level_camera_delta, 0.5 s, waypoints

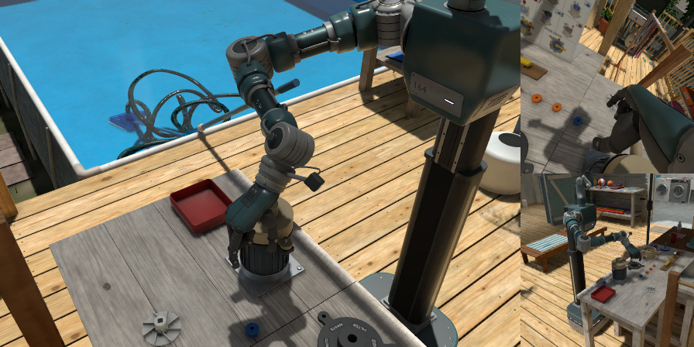R -13 673 603, 7 98 -17, -85 -2 -52, 43, tips 15 7 124, 15 86 126, 7 44 74, -10 41 64, -21 39 59. Base. Camera 856, 0 62 79, 100 0 0

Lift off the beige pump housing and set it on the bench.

R509442630457514476501t500500500i500500500m500500500r500499501l501500501 B500500500
